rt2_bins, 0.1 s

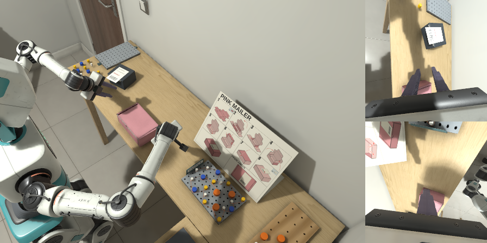R 563 -228 133, 23 45 -86, -97 0 -26, 0. L 523 172 142, 61 16 -77, 77 12 63, 38. Base. Camera 187 -803 1125, 39 47 -79, 77 -64 0

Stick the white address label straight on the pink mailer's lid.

0 128 128 128 128 128 128 255 130 145 126 129 116 132 189 128 128 128
